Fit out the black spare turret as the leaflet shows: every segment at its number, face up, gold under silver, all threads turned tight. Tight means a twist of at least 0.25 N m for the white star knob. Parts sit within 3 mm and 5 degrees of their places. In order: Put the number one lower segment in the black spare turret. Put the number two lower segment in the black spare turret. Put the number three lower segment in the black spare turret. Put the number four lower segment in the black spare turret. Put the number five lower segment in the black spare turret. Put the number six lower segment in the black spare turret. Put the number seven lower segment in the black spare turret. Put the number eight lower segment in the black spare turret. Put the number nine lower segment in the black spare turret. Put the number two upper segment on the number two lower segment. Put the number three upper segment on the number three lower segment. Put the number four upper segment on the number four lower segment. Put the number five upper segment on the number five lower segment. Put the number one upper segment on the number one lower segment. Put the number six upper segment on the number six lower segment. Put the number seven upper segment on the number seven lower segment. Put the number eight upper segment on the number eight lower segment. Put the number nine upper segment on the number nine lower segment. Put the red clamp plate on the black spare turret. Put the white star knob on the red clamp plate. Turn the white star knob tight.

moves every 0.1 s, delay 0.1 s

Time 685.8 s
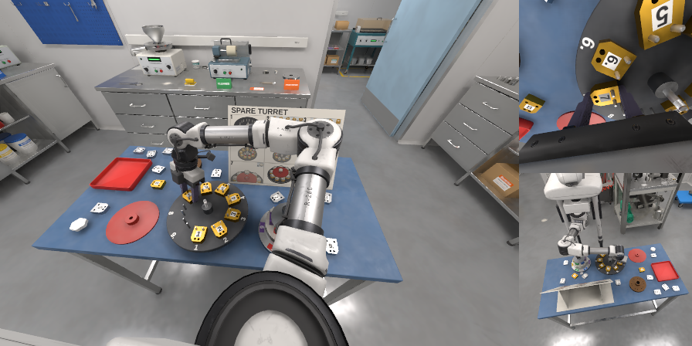C546 R438626343487597480582500443046e533558331 E508546

hold
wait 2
R500497500
R500490500
R498482501
R495476504500498500500
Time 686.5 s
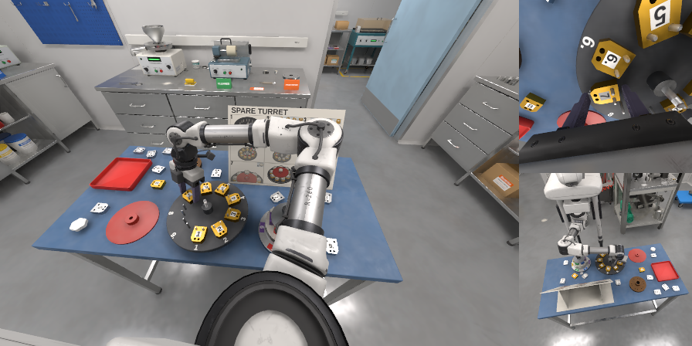C546 R438623343487597480582500443058e533557330 E508546

R486479508502495499500
R476488514504492498500
R464497520505488497500
R455501526507484497500
R449507529508482497500
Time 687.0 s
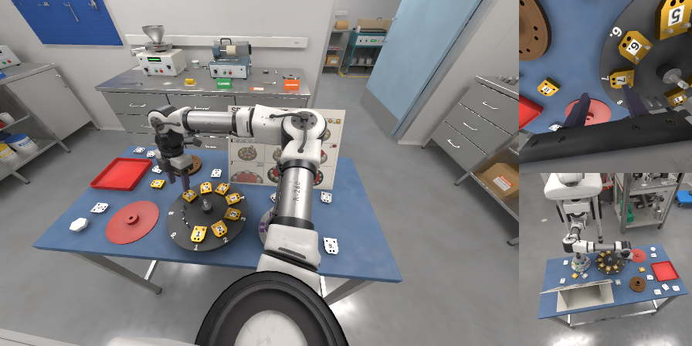C546 R426616350492598484590500456058e514554334 E508546

R447514530509481497500
R450522528509483498500
R457528525508486499500
R468526519506489499500
R479519513504492500500
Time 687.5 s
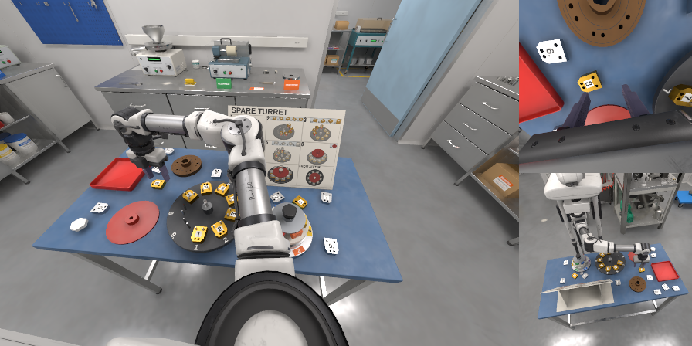C546 R401625364500600496599500484058e485562335 E508546

R489511507503496500500
R496505503
hold
hold
hold
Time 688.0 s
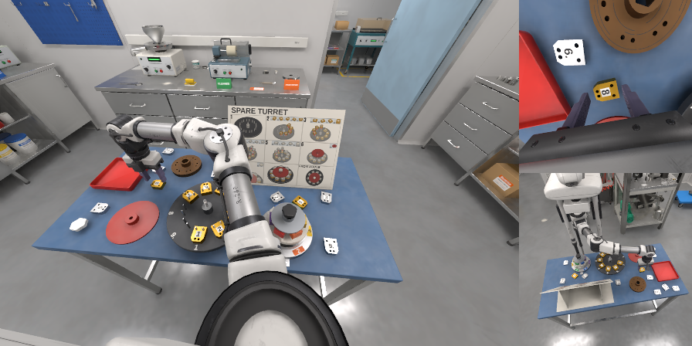C546 R396629366500600499599500489058e481563334 E508546

R500505498501499501500
R499510496
R499514497500499500500
R499514499
R500511500
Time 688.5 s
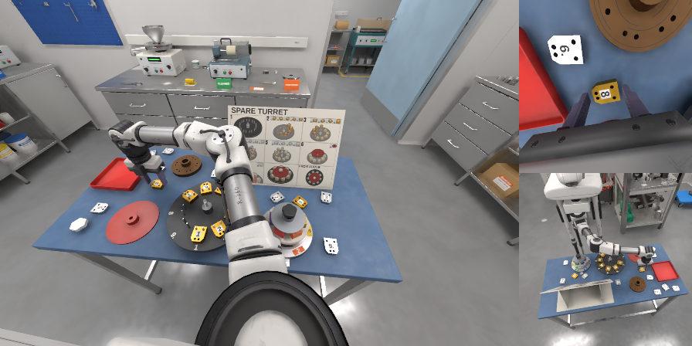C546 R396633365500600500600500491058e482565335 E508546

R500506500500500500478
hold
hold
R500500500
hold
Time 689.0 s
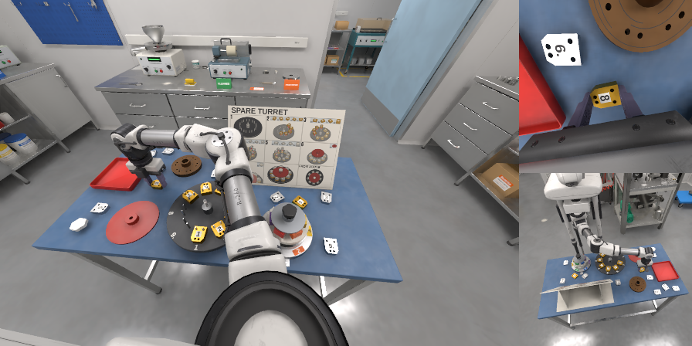C546 R396636365500600500600500491046e481566335 E508546

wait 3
R500496500
R501491499
R504482496500499500500
R510474491
R519465482500498500500
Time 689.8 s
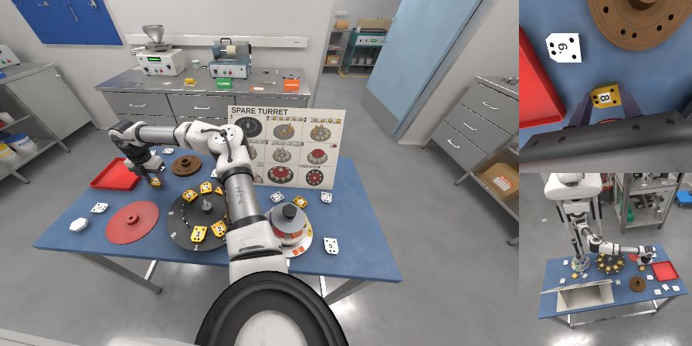C546 R398629363500600500600500492046e484562335 E508546

R529462473500496500500
R538466463500494500500
R544473456500494500500
R547483453499494499500
R547491454499493499500e549489493
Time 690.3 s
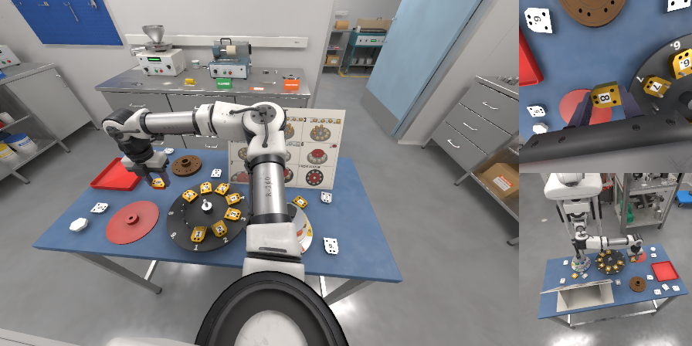C546 R418614344499600501600501501046e509549333 E508546

R542498459499494499500
R535502466499495500500
R524507476499497500500
R514508485499498500500
R506506493
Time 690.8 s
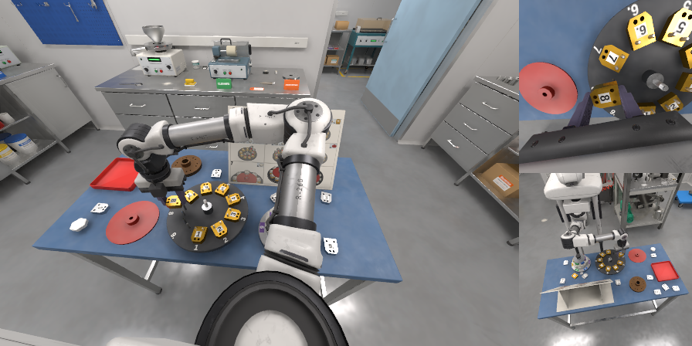C546 R434616329499600500600501509046e525548330 E508546

hold
hold
hold
R500501500
R500503500
R500505501500500499500
